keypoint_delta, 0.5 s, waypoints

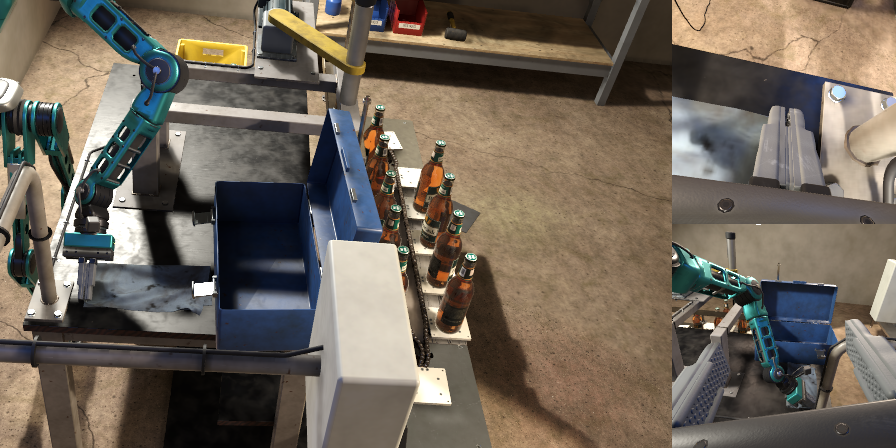R -752 650 1176, 99 7 13, 15 -26 -95, 94. L -351 1155 1075, 6 63 -78, -100 -1 -9, 2. Camera 1177, 9 64 76, 99 -14 0

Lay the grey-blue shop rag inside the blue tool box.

R500500500 L500499501481501498519501501
